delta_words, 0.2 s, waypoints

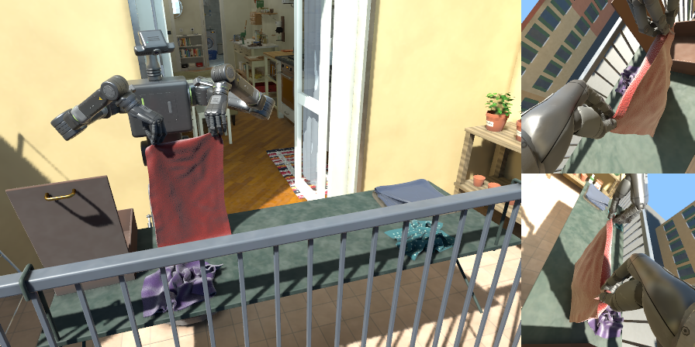R -397 433 1258, -1 100 0, 100 1 -1, 2, tips 14 38 125, 17 53 126, 4 56 124, -12 46 120, -28 49 109. L -191 430 1313, 0 100 0, 25 0 97, 0, tips 14 -37 125, 18 -53 126, 4 -52 126, -12 -47 122, -27 -49 109. Base. Camera 1623, -2 42 91, 100 4 0

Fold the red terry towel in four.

R up 9 tipaway 0 close 2t504526489i503483493m501494498r500500500l500500500 L up 9 tipaway 0t504474489i501515494m500507497r500500500l499500500 B500500500
